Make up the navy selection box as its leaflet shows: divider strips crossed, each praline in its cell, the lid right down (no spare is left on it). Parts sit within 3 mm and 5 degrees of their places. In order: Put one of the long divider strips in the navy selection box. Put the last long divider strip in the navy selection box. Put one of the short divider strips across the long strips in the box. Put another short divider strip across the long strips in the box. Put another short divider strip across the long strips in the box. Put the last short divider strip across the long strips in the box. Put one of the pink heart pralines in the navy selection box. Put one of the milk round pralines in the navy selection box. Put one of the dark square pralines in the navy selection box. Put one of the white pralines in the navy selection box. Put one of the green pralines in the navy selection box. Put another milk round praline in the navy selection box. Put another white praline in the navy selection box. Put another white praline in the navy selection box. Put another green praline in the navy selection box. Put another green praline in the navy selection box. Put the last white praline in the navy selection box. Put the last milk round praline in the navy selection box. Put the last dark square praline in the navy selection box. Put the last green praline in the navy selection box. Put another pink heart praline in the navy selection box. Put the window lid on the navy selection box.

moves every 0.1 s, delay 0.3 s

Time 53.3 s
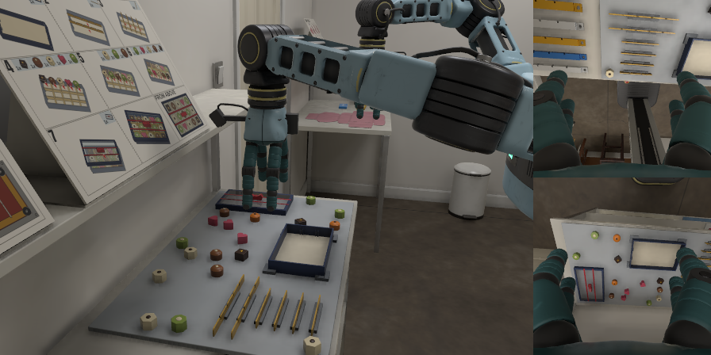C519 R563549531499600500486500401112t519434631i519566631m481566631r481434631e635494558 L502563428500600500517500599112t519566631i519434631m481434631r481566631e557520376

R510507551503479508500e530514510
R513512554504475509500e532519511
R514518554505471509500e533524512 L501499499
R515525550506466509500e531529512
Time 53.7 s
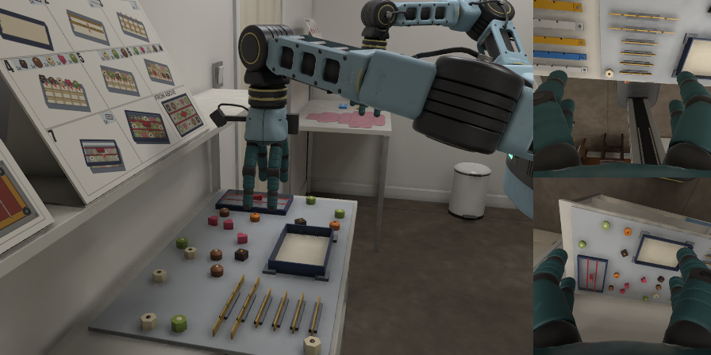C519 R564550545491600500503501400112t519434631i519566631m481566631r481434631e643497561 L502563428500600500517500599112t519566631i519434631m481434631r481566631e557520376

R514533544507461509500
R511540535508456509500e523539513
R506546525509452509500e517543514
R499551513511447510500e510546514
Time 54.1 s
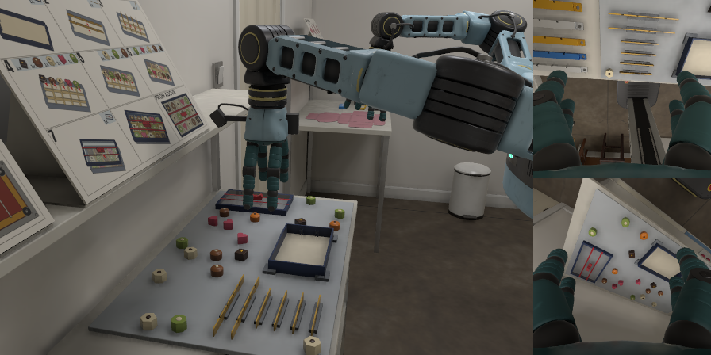C519 R568556563479598499537507407112t519434631i519566631m481566631r481434631e655505565 L503563428500600500517500599112t519566631i519434631m481434631r481566631e557520376

R492553501513443510500e502547514
R486552489515439511500e494546513
R480549478517436512500e487542512
R476545470520434513500e482538511
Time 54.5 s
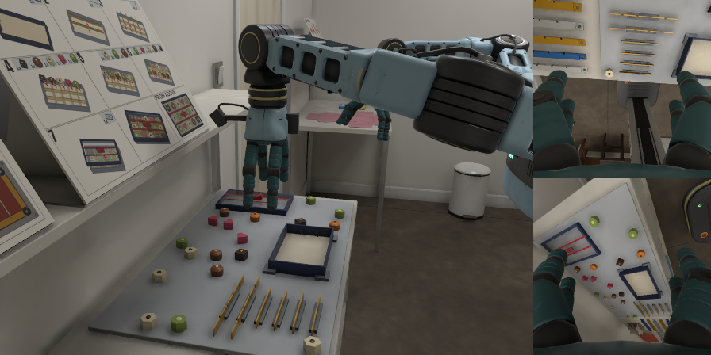C519 R569572572470595493580521444112t519434631i519566631m481566631r481434631e662519569 L503563428500600500517500599112t519566631i519434631m481434631r481566631e557520376

R474539465522434513500e477530510
R474533462523435513500e473523508
R475528463524437513500e472517506 Le499502502
R478523464524440512500
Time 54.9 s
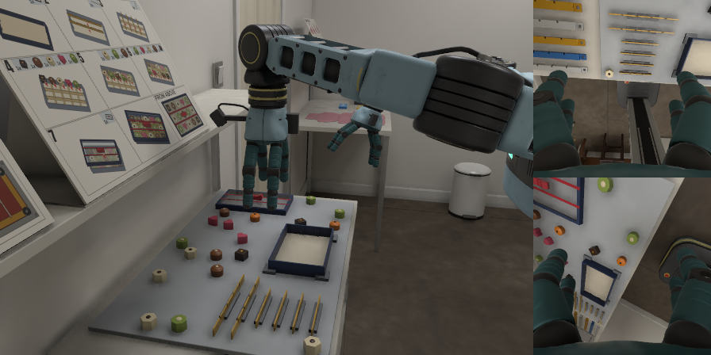C519 R562589565464592487591538518112t519434631i519566631m481566631r481434631e659534573 L502563428500600500517500599112t519566631i519434631m481434631r481566631e557520376

R481518468524444512500
R484514472523449511500
R487511478522454509500e480502502
R490508482519461508500e483501501
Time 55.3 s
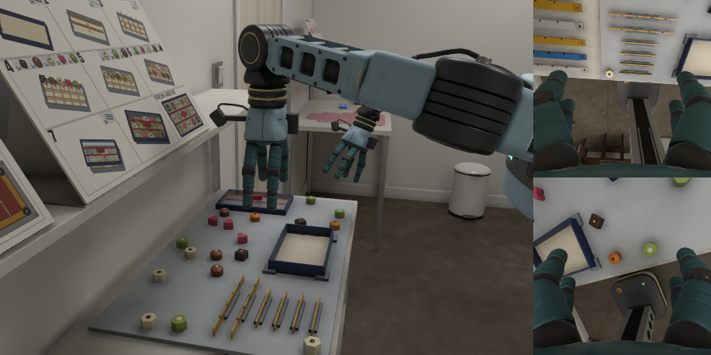C519 R553599553462591485546533582112t519434631i519566631m481566631r481434631e650541576 L502563428500600500517500599112t519566631i519434631m481434631r481566631e557520376

R493506486516468506500e487500501
R496505490513476505500e488493500 Le500500501
R498503494510483503500e491492500 Le500500501
R499500497506490502500
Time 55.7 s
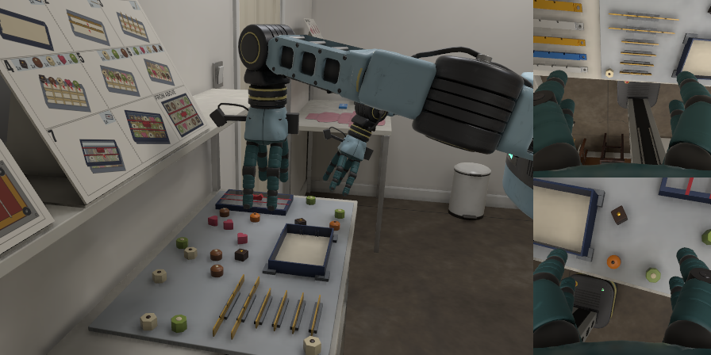C519 R549603545460591487494512599112t519434631i519566631m481566631r481434631e643542576 L502563428500600500517500599112t519566631i519434631m481434631r481566631e557520376

hold
hold
R501500499500500500500
hold
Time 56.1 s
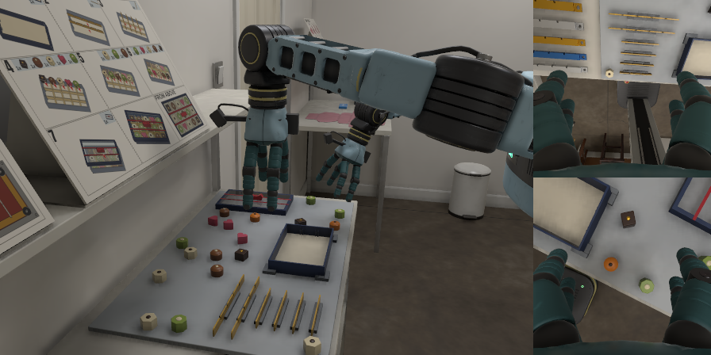C519 R547604543459591489474500597112t519434631i519566631m481566631r481434631e641540576 L502563428500600500517500599112t519566631i519434631m481434631r481566631e557520376

hold
hold
hold
R502498499
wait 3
L501500499500521500500t500497500i500504500m500504500r500496500
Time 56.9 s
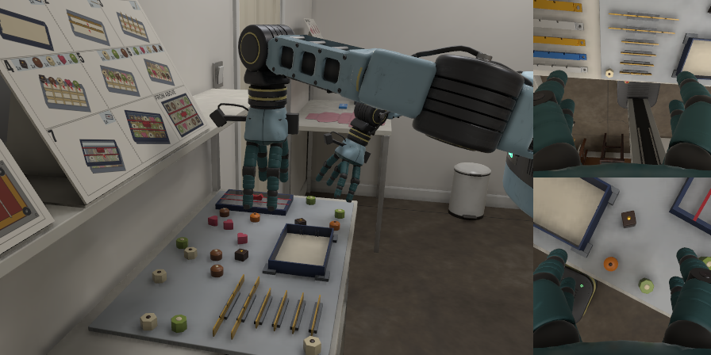C519 R548604543459591489474500596112t519434631i519566631m481566631r481434631e641540576 L502563428500600500517500599112t519566631i519434631m481434631r481566631e557520376

L501500499500542500500t500488500i500512500m500512500r500488500
L501500499500558500500t500488500i500512500m500512500r500488500
L501500499500560500500t500489500i500511500m500511500r500489500
L503504498500545500500t500489500i500511500m500511500r500489500
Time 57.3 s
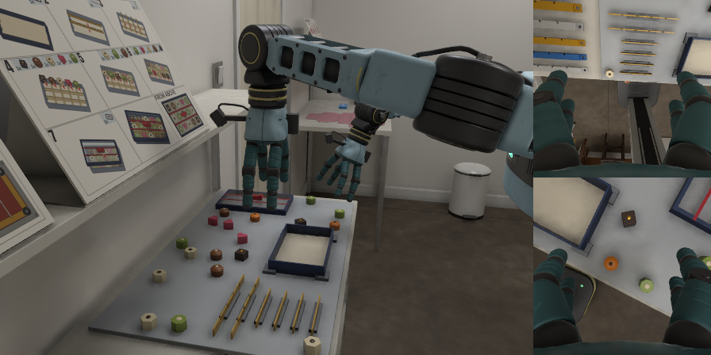C519 R548604543459591489474500596112t519434631i519566631m481566631r481434631e641540576 L502563428500600500522500598112t519565631i519435631m481435631r481565631e557520376

L505509496501528500500t500489500i500511500m500511500r500489500
L507517494501516500500t500489500i500511500m500511500r500489500
R501499498 L509524493500514500500t500489500i500511500m500511500r500489500
L512532491500517500500t500489500i500511500m500511500r500489500
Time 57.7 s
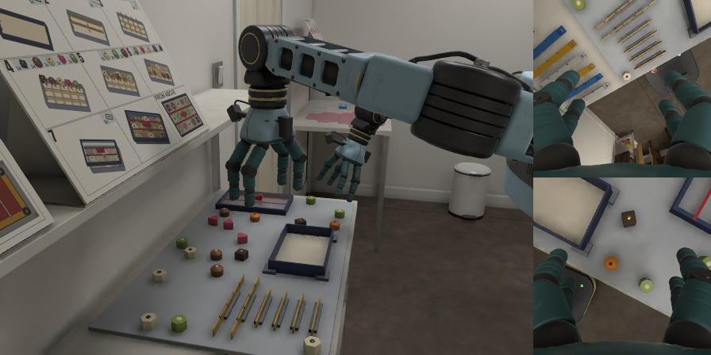C519 R548604543459591489474500596112t519434631i519566631m481566631r481434631e641540576 L502564428500600499577500564086t519551631i519448631m481448631r481552631e557521376

L514537490500520500500t500489500i500511500m500511500r500489500
L515540489501522499500t500488500i500512500m500512500r500488500
L515540489500522499500t500488500i500512500m500512500r500488500
L515541489500522499500t500487500i500512500m500512500r500488500
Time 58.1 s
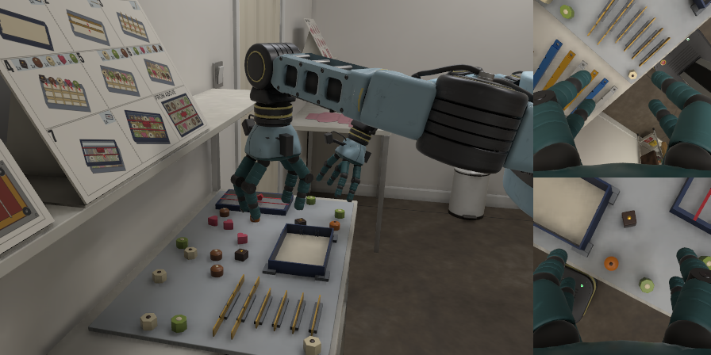C519 R548604543459591489474500596112t519434631i519566631m481566631r481434631e641540576 L505571426500600500588500548060t519537631i519461631m481461631r481539631e557525371

L515541489500522500500i500513500m500513500r500487500
L515542490501522500500t500494499i500506499m500506499r500494499
L515541490501522500500t500496499i500506499m500506499r500494499
L514540490500521500500t500496499i500505499m500505499r500495499e505514489
